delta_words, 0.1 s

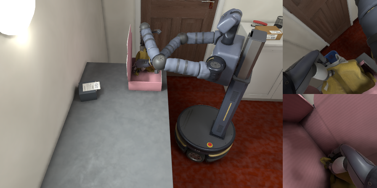R -30 1059 1317, -39 88 26, -92 -37 -12, 0, tips 15 41 123, 21 56 125, 4 57 125, -12 52 121, -28 54 110. L 53 947 1451, -2 97 -22, -13 -22 -97, 2, tips 15 -33 125, 21 -50 125, 3 -50 127, -13 -47 122, -28 -49 109. Base. Camera 1879, 1 70 71, 100 -1 0

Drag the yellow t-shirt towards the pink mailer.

R down 1 tipaway 0 open 8t500492501i500504500m500503500r500509500l500508500 L right 0 close 2t503475491i499512495m502507496r500500500l500499500 B500500500
